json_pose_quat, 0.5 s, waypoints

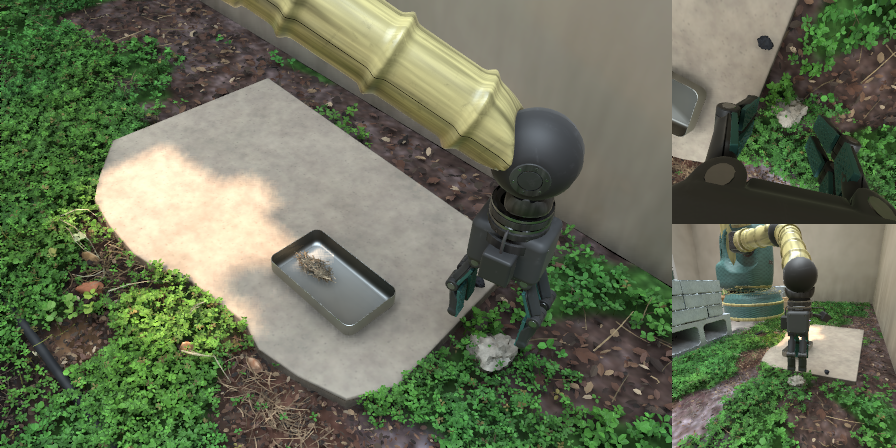R 767 -830 89, 0 0 -100, 25 -97 0, 72. Camera 279 -1078 721, 49 53 -69, 74 -67 1
{"arm": {"position": [0.767, -0.830, 0.089], "rotation": [0.002, 0.992, 0.124, 0.001], "gripper": 0.072}}

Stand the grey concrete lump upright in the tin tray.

{"arm": {"position": [0.768, -0.837, 0.029], "rotation": [0.004, 0.996, 0.088, 0.001]}}
